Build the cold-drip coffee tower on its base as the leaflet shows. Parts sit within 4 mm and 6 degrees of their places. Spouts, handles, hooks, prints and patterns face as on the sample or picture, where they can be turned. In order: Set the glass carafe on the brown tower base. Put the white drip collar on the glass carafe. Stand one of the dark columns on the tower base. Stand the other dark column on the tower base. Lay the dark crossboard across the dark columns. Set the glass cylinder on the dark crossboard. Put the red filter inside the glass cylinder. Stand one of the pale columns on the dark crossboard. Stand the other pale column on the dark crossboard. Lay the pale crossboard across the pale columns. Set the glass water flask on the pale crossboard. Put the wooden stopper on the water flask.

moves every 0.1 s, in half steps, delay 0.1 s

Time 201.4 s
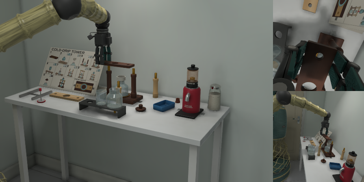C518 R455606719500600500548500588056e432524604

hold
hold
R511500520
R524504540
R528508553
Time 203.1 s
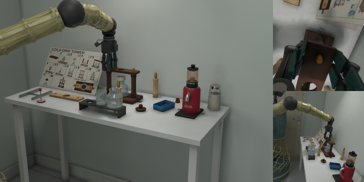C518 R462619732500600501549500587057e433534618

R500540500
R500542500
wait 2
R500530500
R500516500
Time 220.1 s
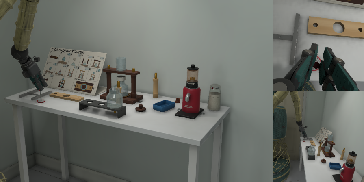C518 R370638712530588535576500435012e391488636

hold
R500488500500500500497
R500466500500500500497
R512446500500500500505e470456459
R534434503500502500500e468450442
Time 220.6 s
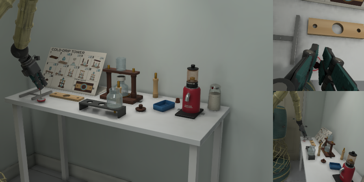C518 R370633712530588535576500435012e387482631

R558434507e480460436
R578442508500504500500
R588448508
R590452510500504500500
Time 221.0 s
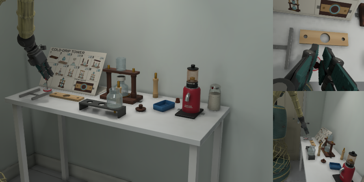C518 R384620713531588535574501433012e386476617

R592452510500504498500
R592452510500504498500
R590450510500504500500
R590450510500504500500
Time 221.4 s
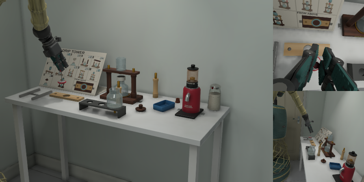C518 R405609716532588534573501431012e393478605

R590452510500504498500
R588452510500504498500
R588452510500504498500
R590452510
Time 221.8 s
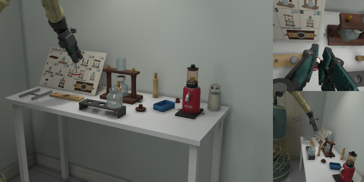C518 R425598718533588533570500429012e401483596

R590452510500504500500
R590450510
R588452510500504498500
R590452510500504498500
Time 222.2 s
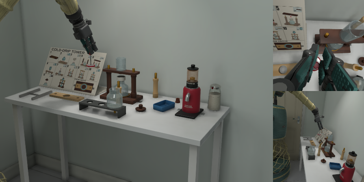C518 R445587720533589532569500427012e408489592

R587452512500504498500
R589450512
R588454510500504498500
R582458509
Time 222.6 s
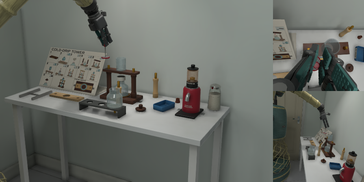C518 R465577722535589531567500426012e414495593

R569474509502504498500
R554500506
R534522503
R516526502
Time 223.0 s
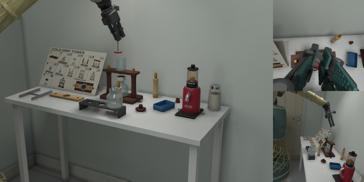C518 R479574724535588531565500424012e417500596

R502518500e499500508
R498508500500502500500
hold
hold
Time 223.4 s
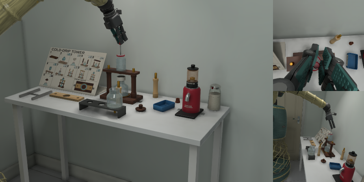C518 R480577724536588531565500424012e417500597

hold
hold
R500506502
R501514504
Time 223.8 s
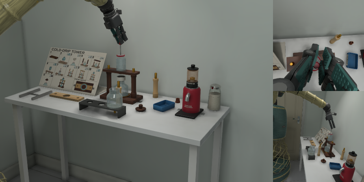C518 R480578724536588531565500424012e417500597

R502520502
R502520500
R500524500
R498530500
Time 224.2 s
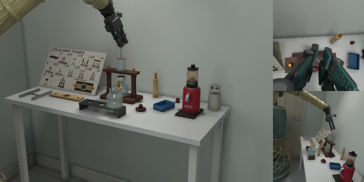C518 R481583724536588531564500424012e418501598

R498538502
R500540502
R500542500
R500540500
